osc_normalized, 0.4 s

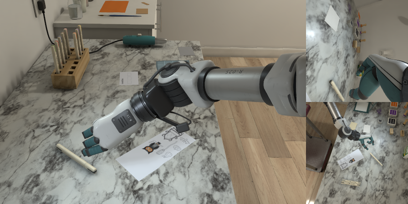R 1000 -39 114, 58 -42 -69, 60 80 1, 28, tips 15 17 124, 15 77 125, 7 44 74, -10 40 66. Camera 858 467 575, 3 -83 -56, -100 -3 0

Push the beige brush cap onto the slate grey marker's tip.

[-0.091, 0.071, 0.318, 0.000, 0.000, 0.000, 0.24, 0.000, -0.019, 0.000, 0.000, 0.014, 0.000, 0.000, 0.000, 0.000, 0.000, 0.000, 0.000]
